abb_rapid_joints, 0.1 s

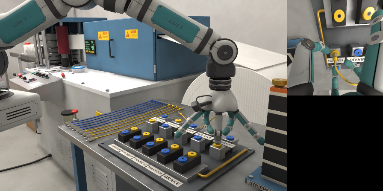R joints 61 53 67 0 59 -75, 388 -594 877, 0 -1 -100, 97 24 0, 51, tips 0 -34 135, 113 -37 129, 20 27 135, -20 27 135, -113 -36 129. Torso joints 654. Base. Camera -289 -756 1189, 82 50 -26, 51 -86 -3
MoveAbsJ [61.0,53.2,67.3,-0.2,58.8,-74.8], vmax, fine, tool0;
g_MoveTo 50.7;
Set_thumb [0.0,-33.8,134.7];
Set_index [112.5,-36.5,128.9];
Set_middle [19.6,26.7,134.7];
Set_ring [-19.6,26.7,134.6];
Set_little [-113.0,-36.5,129.1];
Set_torso [654.2];
Set_base [0.0,0.0,0.0];

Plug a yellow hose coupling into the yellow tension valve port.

MoveAbsJ [61.1,53.0,66.9,-0.1,59.6,-74.9], vmax, fine, tool0;
g_MoveTo 51.0;
Set_thumb [0.0,-33.5,134.5];
Set_index [112.1,-36.2,129.5];
Set_middle [19.5,26.7,134.4];
Set_ring [-19.6,27.0,134.7];
Set_little [-113.0,-36.4,129.4];
Set_base [-0.1,0.2,0.0];
